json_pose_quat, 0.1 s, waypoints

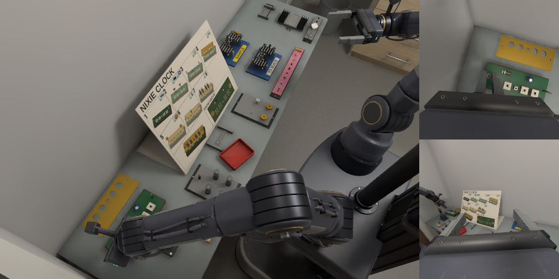R 326 -315 1110, 76 64 -7, 64 -76 -5, 110. L 464 559 881, 40 15 -90, 35 -94 0, 11. Camera 183 595 1759, 27 -44 -86, -80 -60 5
{"right": {"position": [0.326, -0.315, 1.110], "rotation": [0.250, -0.693, -0.236, -0.634], "gripper": 0.110}, "left": {"position": [0.464, 0.559, 0.881], "rotation": [0.041, -0.960, -0.173, -0.218], "gripper": 0.011}}

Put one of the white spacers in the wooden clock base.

{"right": {"position": [0.325, -0.316, 1.110], "rotation": [0.250, -0.693, -0.235, -0.635]}, "left": {"position": [0.464, 0.558, 0.871], "rotation": [0.040, -0.960, -0.173, -0.217], "gripper": 0.000}}
